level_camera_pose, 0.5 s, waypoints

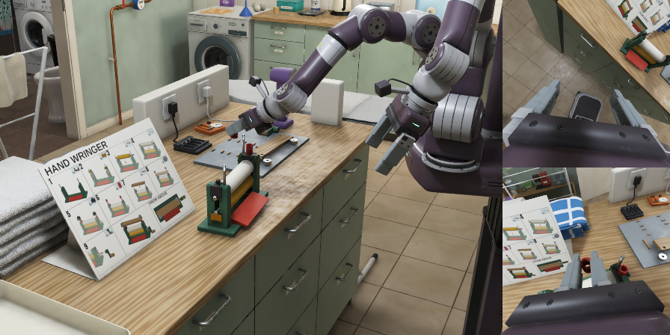R -48 588 1608, -69 56 46, 55 -1 83, 20. L 262 472 1144, -47 87 14, -1 -16 99, 94. Base. Camera 836, 0 40 92, 100 0 0
R488647652431556546555499583020 L566618536453587514499484599094 B500500500

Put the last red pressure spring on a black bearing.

R478650620424556532539499592000 L565618536
